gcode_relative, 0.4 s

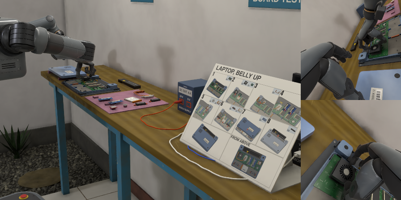R 568 123 27, -1 -4 -100, 98 -20 0, 25, tips 18 18 108, 26 74 109, 6 44 64, -14 43 57. L 590 319 124, 11 -24 -97, -38 89 -26, 96, tips 17 13 122, 29 -106 123, 6 -107 125, -18 -107 121. Base. Camera -518 -1682 490, 63 73 -27, 76 -65 0

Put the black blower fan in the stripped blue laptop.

T1 G91 G1 X0.2 Y0.1 Z-7.6 A0.0 B0.0 C0.0 S8.4
